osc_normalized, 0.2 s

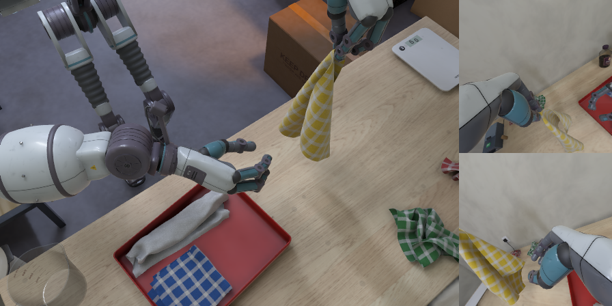R 767 46 1079, -1 92 -40, 100 1 0, 24, tips 21 36 153, 30 80 155, 6 80 154. L 771 218 1286, 0 -1 -100, -100 -1 0, 0, tips 20 -51 153, 32 -64 155, 6 -58 153. Base. Camera 1067 -233 1790, -41 29 -87, 58 81 0

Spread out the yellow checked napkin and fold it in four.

[0.000, 0.000, 0.000, 0.000, 0.000, 0.000, 0.58, 0.000, 0.000, 0.000, 0.000, 0.000, 0.000, 0.000, 0.000, 0.000, 0.000, 0.004, 0.000, 0.051, 0.006, 0.001, 1.00, 0.000, 0.000, 0.000, 0.000, 0.000, 0.000, 0.000, 0.000, 0.000, 0.000, 0.000, 0.000]
